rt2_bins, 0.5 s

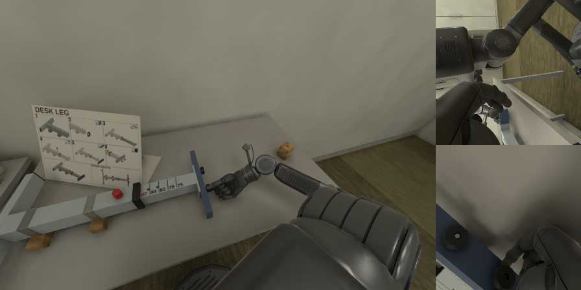R 328 -221 58, 32 95 2, 13 -3 -99, 12, tips 10 29 125, 20 67 126, 7 44 70, -10 42 62, -22 41 57. L 215 391 174, 49 -57 -66, 77 64 1, 81, tips 15 2 124, 23 -94 125, 6 -95 125, -10 -41 66, -22 -40 59. Base. Head -37 42. Camera 77 -50 579, 56 -45 -70, -61 -79 3

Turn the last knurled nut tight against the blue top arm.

0 128 128 128 128 128 128 202 126 116 130 127 140 130 128 128 128 128 128 128 128 128 128 128 128 128 128 128 128 38 128 128 128 128 128 128 128 128 128 128 128 128 128 128 128 128 128 128 128 128
